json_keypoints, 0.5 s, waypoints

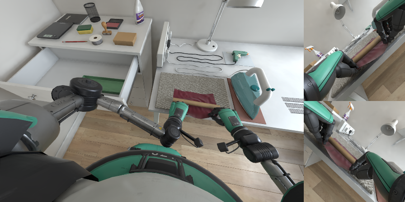R 365 -252 33, 42 13 -90, 86 26 44, 0, tips 15 43 125, 24 51 126, 6 51 126, -13 47 121, -28 49 110. L 366 -92 34, 43 -11 -90, -86 25 -44, 0, tips 13 -44 125, 21 -51 126, 5 -51 126, -13 -48 121, -28 -49 109. Base. Camera 125 12 534, 48 10 -87, 17 -99 -2
{"right": {"points": [314.0, -267.3, 141.2, 356.1, -254.7, 29.1, 373.3, -249.6, 37.9], "thumb": [14.7, 43.4, 124.5], "index": [23.7, 51.5, 126.1], "middle": [5.6, 50.8, 126.1], "ring": [-12.8, 47.0, 121.4], "little": [-27.7, 49.0, 109.6]}, "left": {"points": [314.8, -78.8, 141.3, 357.7, -89.1, 29.2, 375.0, -94.2, 38.1], "thumb": [13.5, -43.6, 125.2], "index": [21.0, -51.4, 125.9], "middle": [4.7, -51.4, 126.4], "ring": [-12.8, -47.5, 121.2], "little": [-27.7, -49.2, 109.3]}, "base": [0.0, 0.0, 0.000]}

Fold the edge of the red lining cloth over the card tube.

{"right": {"points": [351.6, -260.3, 171.9, 369.8, -254.7, 53.0, 388.4, -249.1, 57.8], "thumb": [18.7, 73.9, 108.8], "index": [18.6, 32.2, 117.2], "middle": [5.1, 39.9, 120.5], "ring": [-12.7, 47.0, 121.3], "little": [-27.7, 48.9, 109.6]}, "left": {"points": [353.4, -85.4, 171.6, 371.9, -88.6, 52.7, 390.6, -94.0, 57.4], "thumb": [18.6, -76.9, 108.9], "index": [19.0, -30.5, 117.0], "middle": [5.0, -39.8, 120.1], "ring": [-12.8, -48.3, 121.6], "little": [-27.7, -49.9, 109.3]}, "base": [-0.1, 0.4, -0.001]}
